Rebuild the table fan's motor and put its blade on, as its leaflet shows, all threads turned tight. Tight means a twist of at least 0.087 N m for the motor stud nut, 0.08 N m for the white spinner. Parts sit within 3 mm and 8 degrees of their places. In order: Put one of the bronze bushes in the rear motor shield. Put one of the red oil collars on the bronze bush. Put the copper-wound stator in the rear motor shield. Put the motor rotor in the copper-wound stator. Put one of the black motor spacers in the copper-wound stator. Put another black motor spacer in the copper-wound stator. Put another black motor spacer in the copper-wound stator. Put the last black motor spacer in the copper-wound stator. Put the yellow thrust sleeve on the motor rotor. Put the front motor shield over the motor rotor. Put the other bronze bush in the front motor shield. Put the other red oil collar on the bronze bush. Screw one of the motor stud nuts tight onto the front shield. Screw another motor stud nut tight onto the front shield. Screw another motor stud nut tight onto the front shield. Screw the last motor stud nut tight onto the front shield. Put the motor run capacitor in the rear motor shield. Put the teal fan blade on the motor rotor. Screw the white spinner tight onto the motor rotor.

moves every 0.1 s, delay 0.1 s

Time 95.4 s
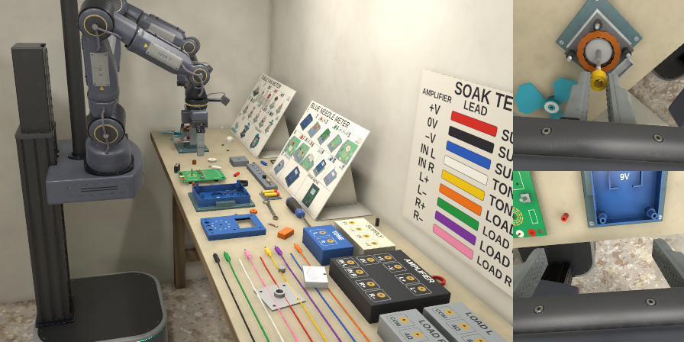C519 R460620641500600500528500404110e395523618 L442615770500600500441500419017e370524774

hold
hold
L499503499
L499507500
L499509500
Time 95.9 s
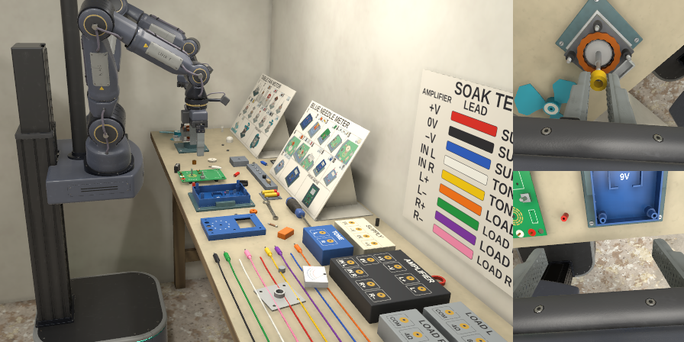C519 R459620641500600500528500404110e395523618 L442616770500600500441500419017e371524774

L499510500
L499511500
L499512500499499499500
L498510501496499496500
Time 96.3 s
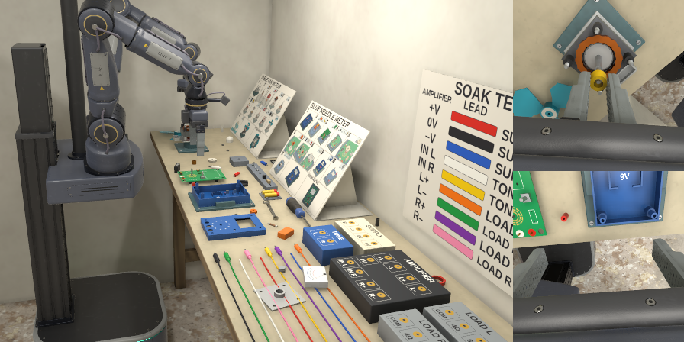C519 R460620641500600500528500404110e395523618 L442621770500600500441500419017e373525774

L498508501494500492500
L498505501496500493500
L498505500498500497500
L499504500499500499500
